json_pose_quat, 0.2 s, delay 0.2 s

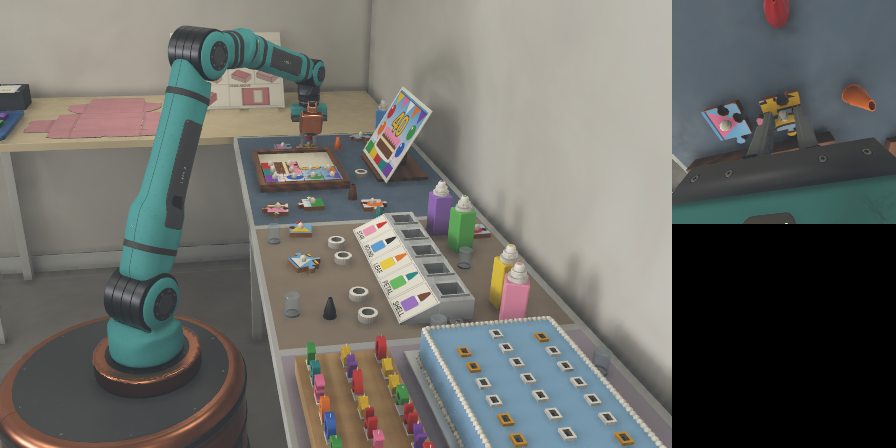R 650 541 27, 0 0 -100, 98 -19 0, 27. Base. Camera -8 -1494 710, 32 85 -41, 94 -34 2
{"arm": {"position": [0.650, 0.541, 0.027], "rotation": [0.002, 0.772, 0.636, 0.000], "gripper": 0.027}, "base": [0.000, 0.000, 0.000]}

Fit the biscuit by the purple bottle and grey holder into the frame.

{"arm": {"position": [0.650, 0.542, 0.025], "gripper": 0.010}, "base": [0.000, 0.000, -0.001]}
